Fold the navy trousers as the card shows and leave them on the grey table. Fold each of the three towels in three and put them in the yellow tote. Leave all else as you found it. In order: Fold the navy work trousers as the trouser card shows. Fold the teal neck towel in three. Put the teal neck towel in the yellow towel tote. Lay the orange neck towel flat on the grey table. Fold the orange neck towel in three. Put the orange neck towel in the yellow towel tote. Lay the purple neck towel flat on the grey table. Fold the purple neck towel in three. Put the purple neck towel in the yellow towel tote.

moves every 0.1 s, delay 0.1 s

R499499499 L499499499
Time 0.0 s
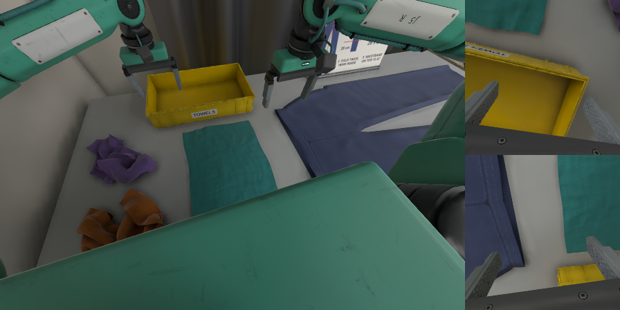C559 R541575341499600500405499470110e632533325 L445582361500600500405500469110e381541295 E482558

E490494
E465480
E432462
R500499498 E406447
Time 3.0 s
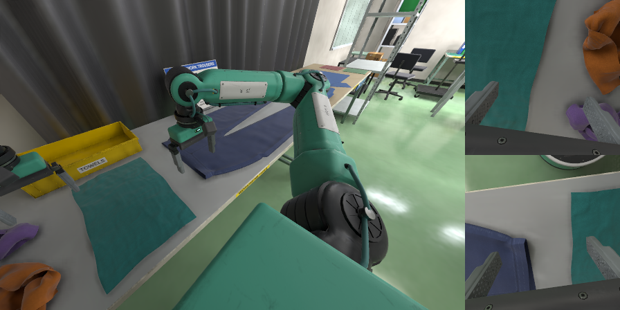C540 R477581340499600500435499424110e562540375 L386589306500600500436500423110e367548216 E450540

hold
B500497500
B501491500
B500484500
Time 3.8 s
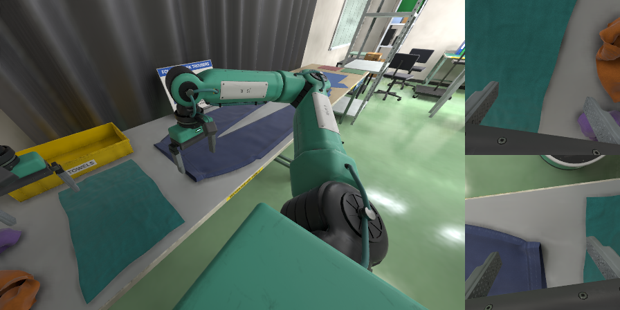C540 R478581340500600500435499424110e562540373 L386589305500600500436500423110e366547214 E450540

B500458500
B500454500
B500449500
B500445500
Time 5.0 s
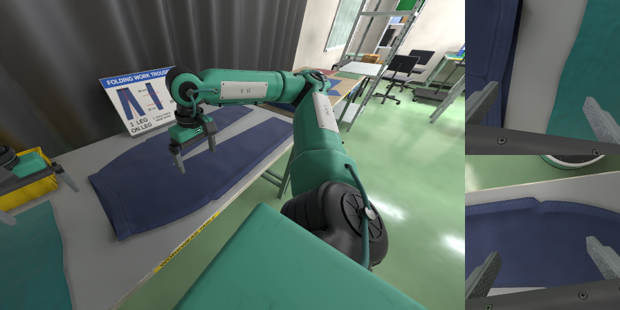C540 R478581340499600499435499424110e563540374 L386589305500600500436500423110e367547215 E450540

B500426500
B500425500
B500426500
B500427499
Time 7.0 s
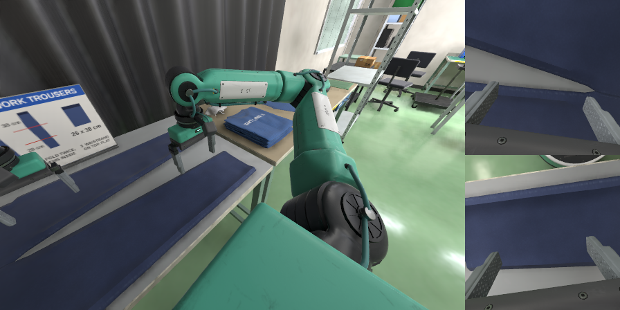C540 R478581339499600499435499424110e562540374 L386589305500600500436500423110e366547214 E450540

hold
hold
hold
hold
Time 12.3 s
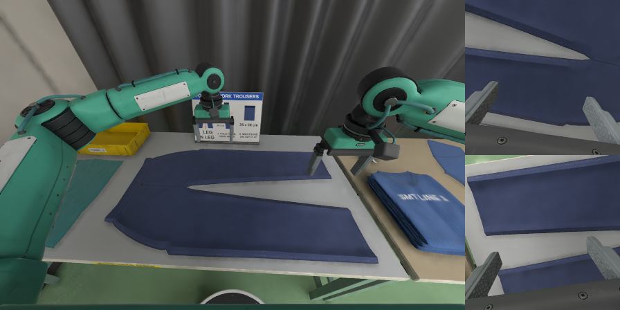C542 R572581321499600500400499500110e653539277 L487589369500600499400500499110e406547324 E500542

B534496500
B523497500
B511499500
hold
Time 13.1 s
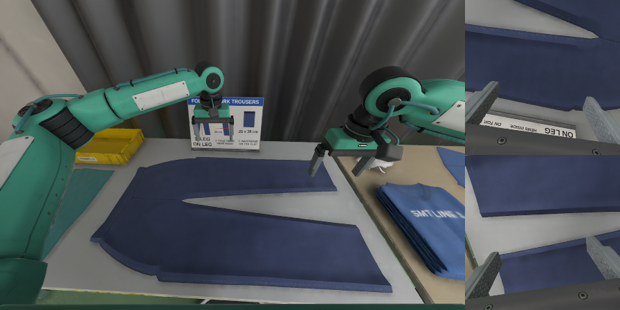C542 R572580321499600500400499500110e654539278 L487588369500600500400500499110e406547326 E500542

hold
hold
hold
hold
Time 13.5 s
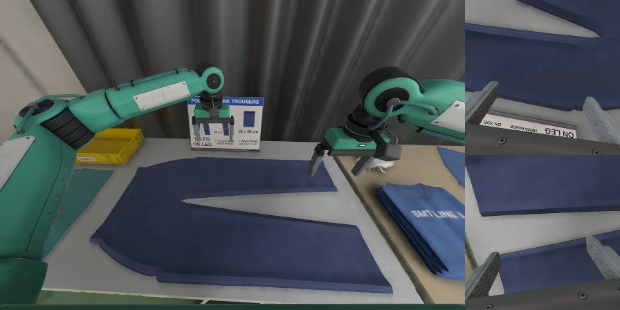C542 R572580320499600500400499500110e653539278 L487588368500600500400500499110e406547325 E500542

R503501498500502500500 L496501497500502500500
R507502496500503500497 L492504495500503500497
R512504493500505500500 L487506492500505500500
R516506491500508500494 L482508489500508500494
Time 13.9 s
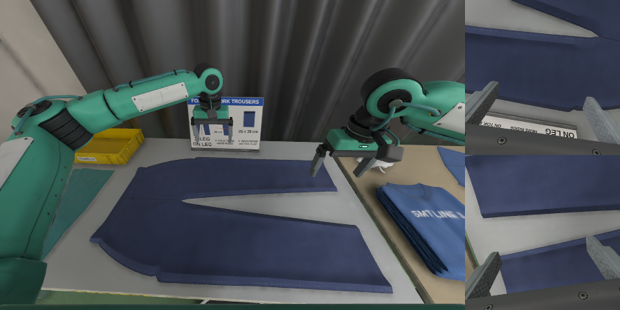C542 R574581319499600500400499504107e655541274 L485590367500600500400500502107e403548324 E500542

R523509489500511500500 L476511485500511500500
R528512486500513499496 L470515481500513500495
R532515484500515499500 L466518479500515500500
R534517482500517499495 L462519478500517500495
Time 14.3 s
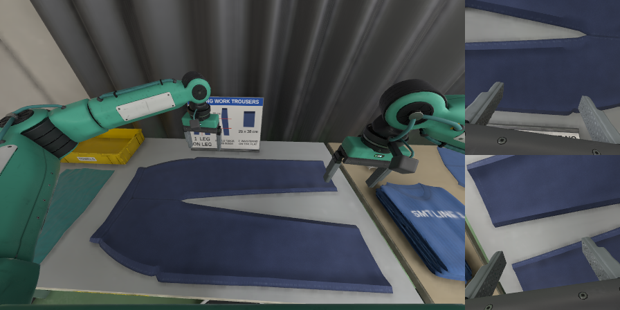C542 R585586315499600500402499521099e662548261 L474595361500600500402500520098e390553318 E500542

R534518481500518500500 L461520476500518500500e462510475
R532519482500518500495 L460520476500518500495
R529520482500518499500 L461521476499518500500
R527521482500518499495 L461521477499518500495
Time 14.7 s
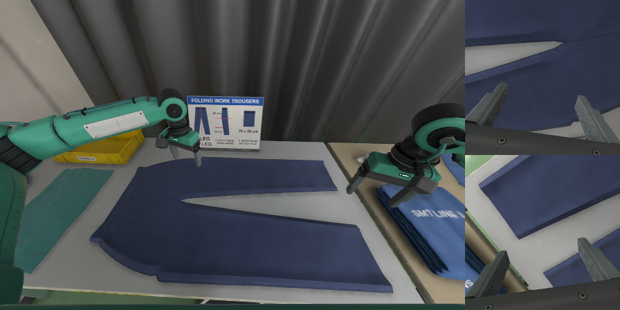C542 R600594308499600500411499546089e666556242 L458604351500600501411500545088e374557307 E500542

R524521482500518499500 L460521477500518500500
R521521482500518499495 L461521476500518500494
R518522481500518500500 L461521476500518500500e471505463
R515523481500518500495 L461521476500518500495
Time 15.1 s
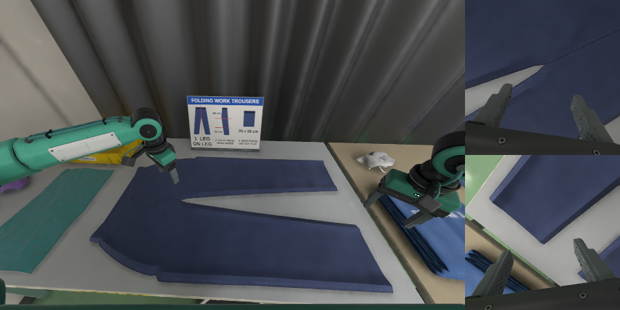C542 R611604300500600500427500568079e666562225 L441614341500600500426500568077e360561291 E500542

R512523481500518499500e496509472 L461520476500518500500
R509524482500518499495e496511474 L461521476500518500495
R507525482500518500500e495508475 L460521477500518501500
R506526481500518500494 L461521476500518501495
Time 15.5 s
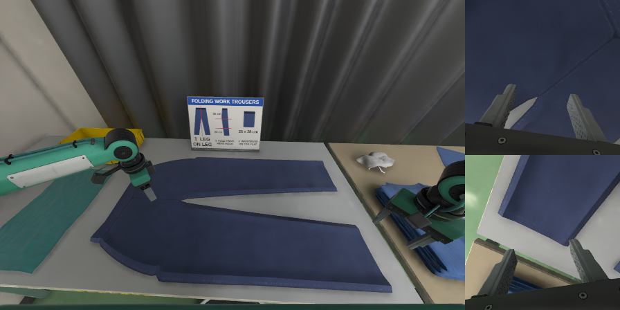C542 R616616293500600500448500586069e664567213 L424624331500600500447500585067e350564272 E500542

R506526481500518500500 L461521476500518500500
R505527481501517500495 L461521476500518500495
R504528481501517500500 L462520477500518500500
R504528482500518500496e493502482 L463520478500518500496
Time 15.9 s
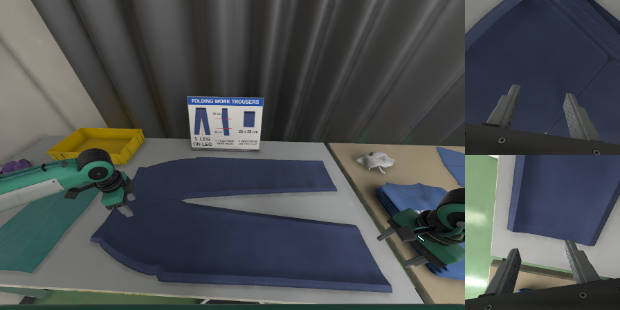C542 R618628285500600500473500596058e661567202 L408633322500600500472500596057e344563253 E500542

R504526484500516500500e494502484 L466518479500516500500
R503524485500514500497e495500486 L469516481500515501500
R501520487500511500500e496500490 L475513485500512501500
R501515490500509499500e497502493 L481510488500509500497
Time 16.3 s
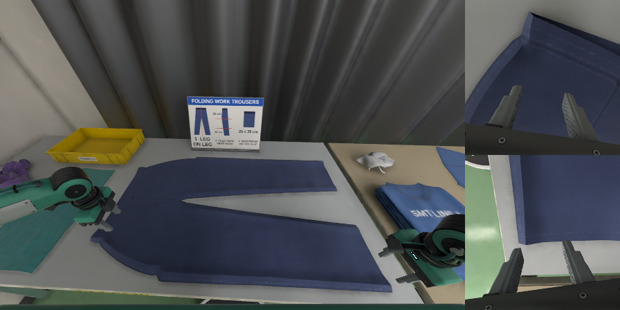C542 R619639278500600500495500600051e659567196 L393641313500600500496500600053e342561239 E500542

R501510494500507499500e499500497 L487507492500506500500
R500506496500504500500 L491504494500504500500
R500503497
L499500498
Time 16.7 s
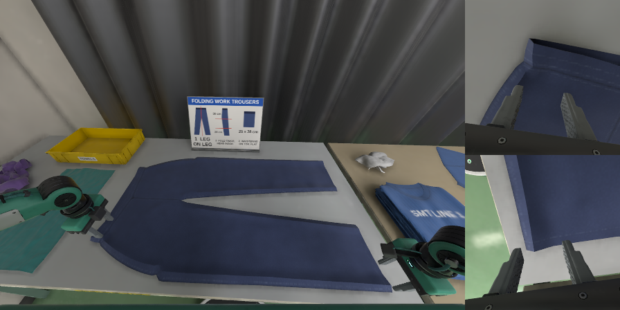C542 R619643276500600500504500600051e659567195 L388644310500600500504500600050e342560235 E500542

hold
hold
L500499499
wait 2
R500499498 L500498498
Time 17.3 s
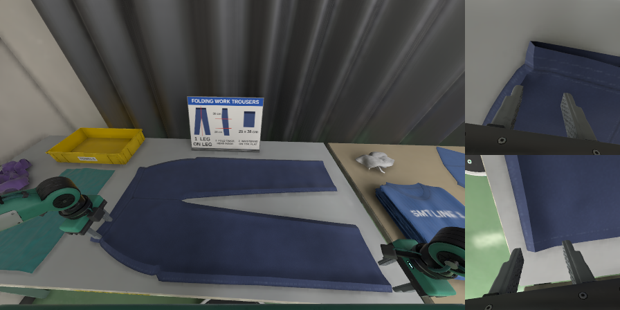C542 R620643276500600500504500600051e659567195 L388644310500600500504500600050e342560235 E500542

hold
R500499499500501500500 L500499499
hold
hold
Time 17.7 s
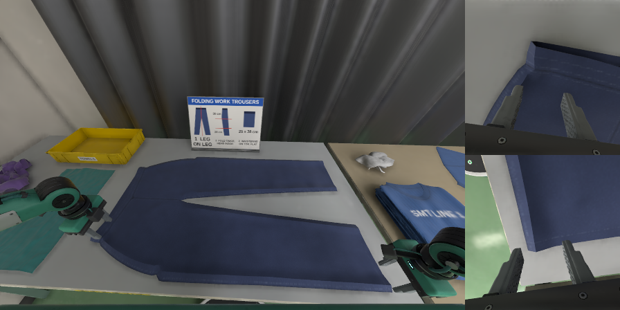C542 R619643276500600500505500600051e659567195 L388643310500600500504500600050e342560235 E500542

R500502498 L498501497
R499504497 L496503494
R498507496 L494506491
R497510495 L493508491500501500503
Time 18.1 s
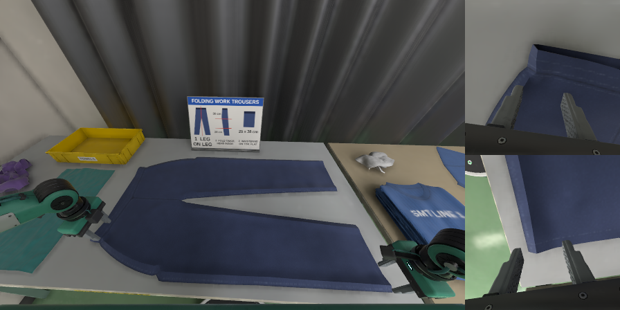C542 R619645275500600500505500600051e659567195 L387645308500600500504500600050e342560233 E500542

R497512496501500500500 L493510492
R498511497 L494510493
R499511497 L496511495
R499511498 L498512496
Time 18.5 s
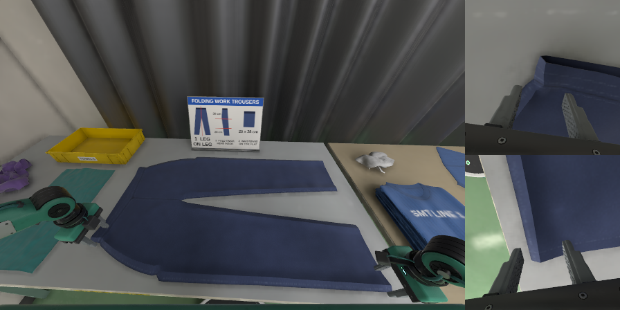C542 R618650274500600501505499600051e659566196 L384650305500600500505500600053e342559231 E500542

R499509499e504494508 L500511498
R500506499e503493509 L500508499
R500503499
hold
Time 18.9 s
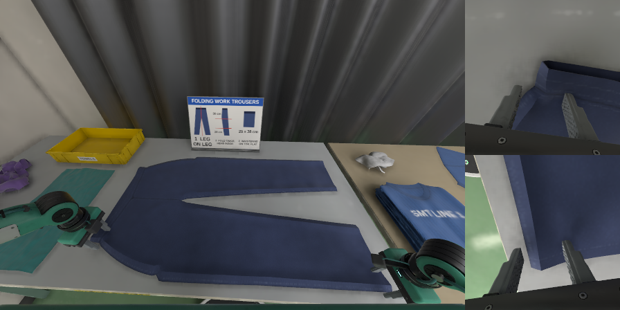C542 R618653274500600500505500600051e661564199 L384654305500600500505500600053e342560232 E500542

hold
hold
L500500499
R500500500 L500501499
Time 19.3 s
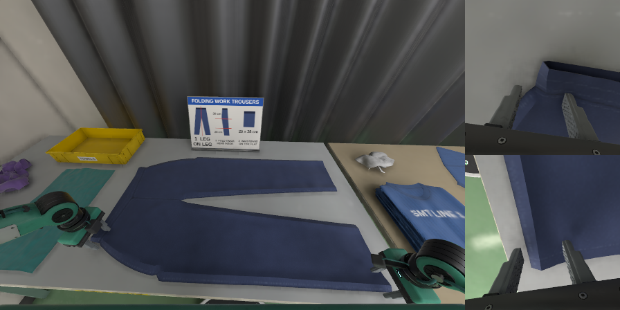C542 R618653274500600501505499600051e660564199 L384654305500600500505500600053e342560232 E500542

R500501499 L500501499
R500502499 L500502499
R500502499 L500502499
R500502499 L500502499
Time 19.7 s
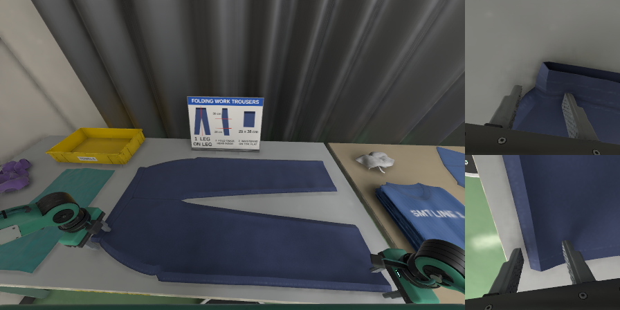C542 R618654274500600500505500600051e661564200 L384655305500600500505500600053e342560233 E500542

R500502499 L500502499
R500502499 L500502499
R500502499 L500501499
L500501499
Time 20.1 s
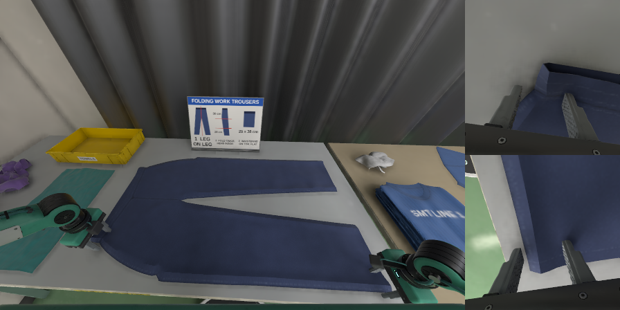C542 R618655274500600500505499600051e661564200 L384656305500600500505500600053e342560233 E500542

R501501499 L500502499
R501502499 L500502499
R500502499 L501502499
R499502499 L500502499
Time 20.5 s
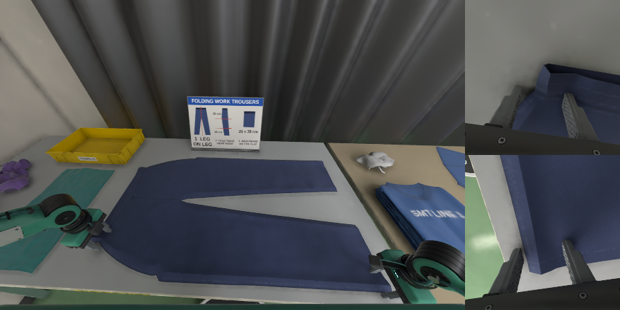C542 R618656274500600501505499600051e661564201 L384657305500600500505500600053e341560234 E500542

hold
R500502499
hold
hold
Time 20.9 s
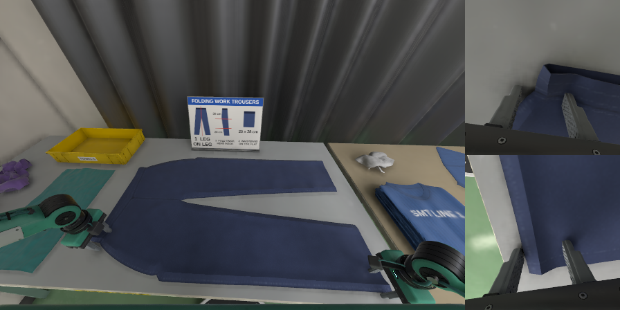C542 R618657274500600501505499600051e661564201 L384657305500600501505499600053e342560234 E500542

R500501500499499501495 L501502500500500500493
hold
R499501501500500500488 L500501500499500500493
hold
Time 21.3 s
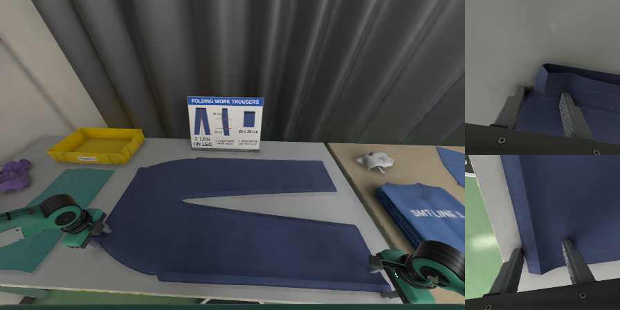C542 R618657274500600501504499600047e661564202 L384657306500600501505499600039e342560234 E500542

R500501501499500500485 L500501500499500500493
R500501501 L500502501
R500501501499500500493 L500501500499500500494
R500501501500500500500 L500501501
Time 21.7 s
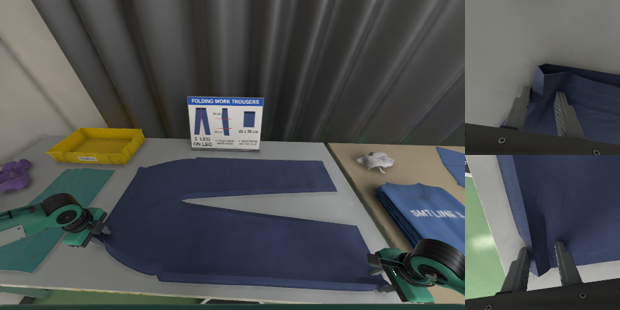C542 R618657275500600500504500600026e662564203 L384657306500600501505499600026e342561235 E500542

R500501500500500500494 L500502500499500500493
R500501501 L500502501
R500501501500500500493 L500501500500500500493
hold
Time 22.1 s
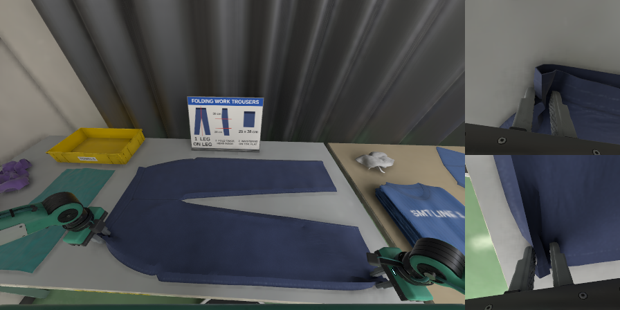C542 R618657276500600501504499600013e662564204 L384657307500600501505499600013e342561235 E500542

R500501501500500500495 L499502500499500500495
L499502501
R500502501 L499502501
R500501501 L499502501
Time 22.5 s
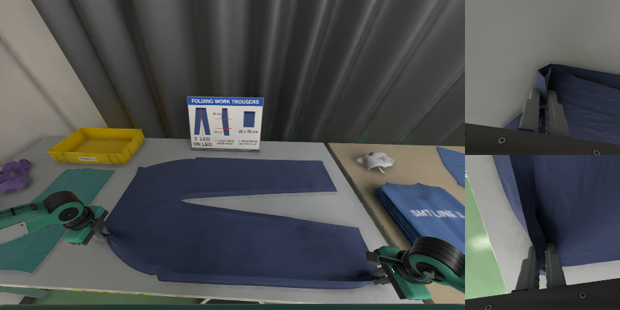C542 R618657277500600501504499600009e662564205 L384656308500600500505500600009e341561236 E500542

hold
R501501501
L499501501
R500501501
L499502501
hold
